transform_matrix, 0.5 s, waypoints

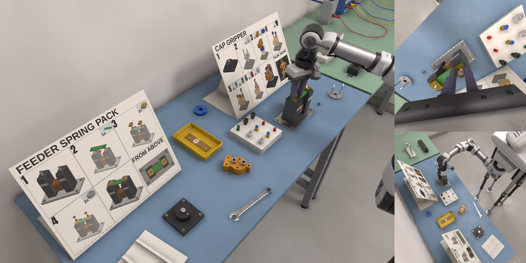R 675 -251 1018, 0 0 -100, 41 91 0, 20. Base. Camera 305 697 1736, 48 -53 -69, -74 -67 0
matrix: -0.914 0.406 0.001 0.675 0.406 0.914 0.002 -0.251 0.000 0.002 -1.000 1.018; gripper: 0.020
base: 0.000 0.000 0.000

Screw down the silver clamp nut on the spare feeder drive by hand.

matrix: -0.912 0.410 0.001 0.674 0.410 0.912 0.002 -0.250 0.000 0.002 -1.000 1.018; gripper: 0.000
base: -0.001 -0.001 0.000
